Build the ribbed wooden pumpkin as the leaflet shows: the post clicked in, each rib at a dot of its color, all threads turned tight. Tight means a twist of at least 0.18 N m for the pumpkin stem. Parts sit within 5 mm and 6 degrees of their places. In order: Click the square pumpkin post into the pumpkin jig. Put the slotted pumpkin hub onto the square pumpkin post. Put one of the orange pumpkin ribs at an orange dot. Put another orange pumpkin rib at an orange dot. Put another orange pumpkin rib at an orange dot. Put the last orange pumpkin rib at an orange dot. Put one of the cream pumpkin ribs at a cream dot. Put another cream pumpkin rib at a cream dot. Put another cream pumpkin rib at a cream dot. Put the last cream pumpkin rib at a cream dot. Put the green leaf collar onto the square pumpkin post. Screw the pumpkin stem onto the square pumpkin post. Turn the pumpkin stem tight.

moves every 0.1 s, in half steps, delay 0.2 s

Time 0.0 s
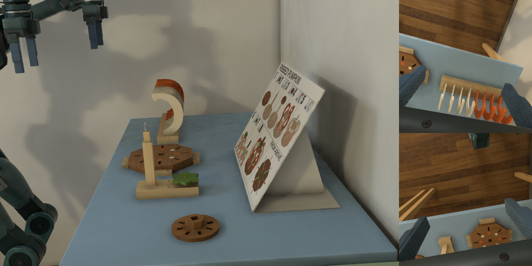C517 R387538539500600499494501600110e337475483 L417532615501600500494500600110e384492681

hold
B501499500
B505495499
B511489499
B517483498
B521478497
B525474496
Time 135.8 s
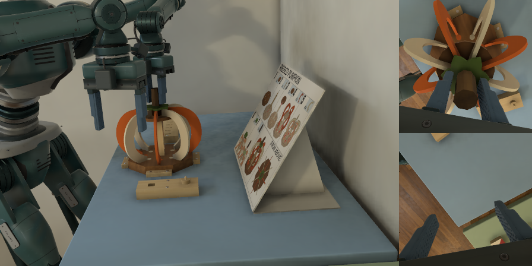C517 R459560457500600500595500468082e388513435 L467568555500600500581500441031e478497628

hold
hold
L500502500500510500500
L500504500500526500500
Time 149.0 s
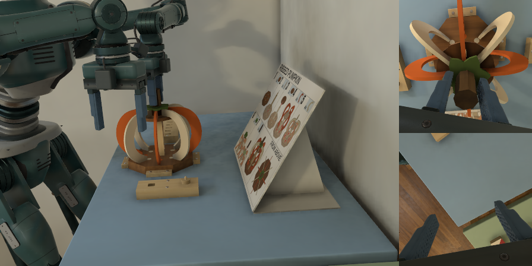C517 R459559457500600500595500468082e388513435 L467568555500600500509500600037e480509629

L500500500500392500500
L500500500499390498500
L500500500500392500500
L500500500500392500500
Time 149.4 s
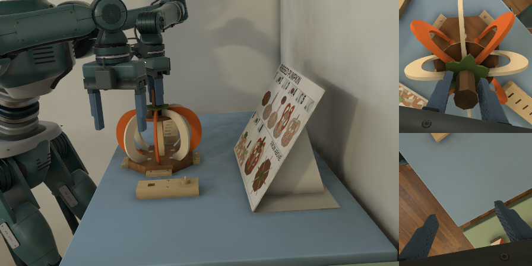C517 R459559457500600500595500468082e388513435 L467568555500600500436500576037e480507629

L500500500502392499500e499488498
L500500500502392499500
L500500500500390500500
L498500501500390500500
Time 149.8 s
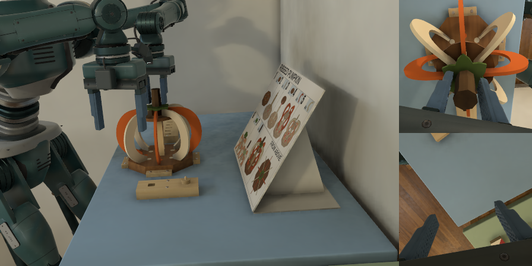C517 R459559457500600500595500468082e388513435 L467568555500600500400500508037e480505629

L500500500500392500500e498488501
L500500500499392498500
L500500500501390497500
L500500500500392500500
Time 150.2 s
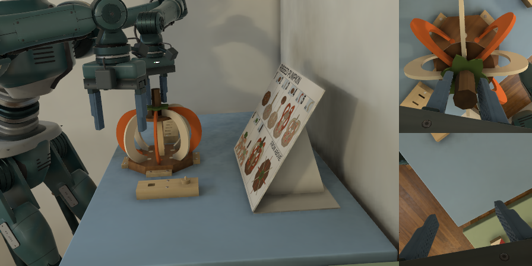C517 R459559457500600500595500468082e388513435 L467568555500600500425500434037e479504629

L500500500500392500500e498488501
L500500500500392500500
L500500500500392500500
L500500500500390500500
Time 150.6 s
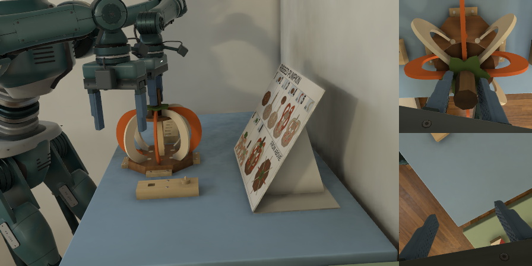C517 R459559457500600500595500468082e388513435 L467568555500600500494500400037e479502629

L500500500500390500500e496486497
L499500498500402500500
L500500500500422500500
L500500500500450500500
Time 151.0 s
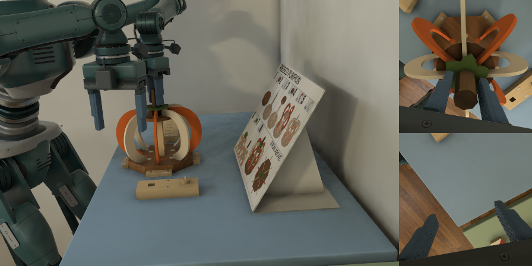C517 R459560457500600500595500468082e388513435 L467568555500600499565499424037e478499628

L500500500500476500500
hold
hold
L500500500500502500464
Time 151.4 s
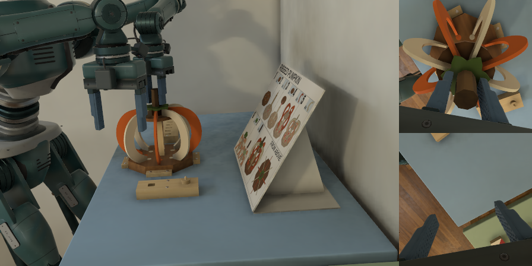C517 R459559457500600500595500468082e388513435 L467568555500600500581499442037e478499628

hold
hold
hold
hold
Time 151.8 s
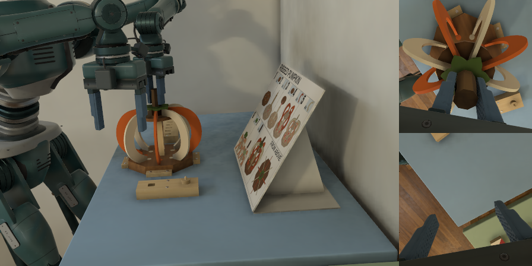C517 R459559457500600500595500468082e388513435 L467568555500600500581499441027e478499628

L500502500500514500500
L500504500500532500500
L500504500500562500500
L500504500500590500500
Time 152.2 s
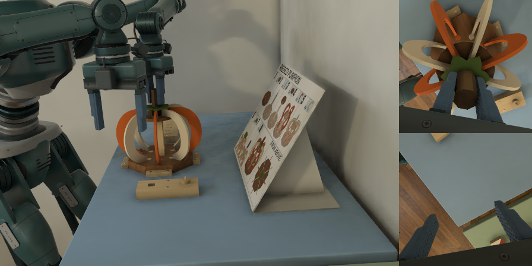C517 R459559457500600500595500468082e388513435 L467568555500600500574499433027e478499628

L500504500500606500500e503510501
L500504500500610500500
L500504500500610500500
L500504500500610500500e502508504
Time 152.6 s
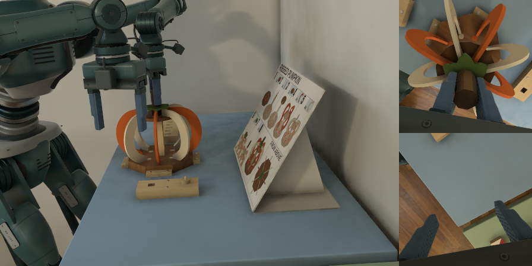C517 R459559457500600500595500468082e388513435 L467568555500600500512500401027e479501629

L500504500500610500500
L500504500500610500500
L500504500500610500500
L500504500501610502500
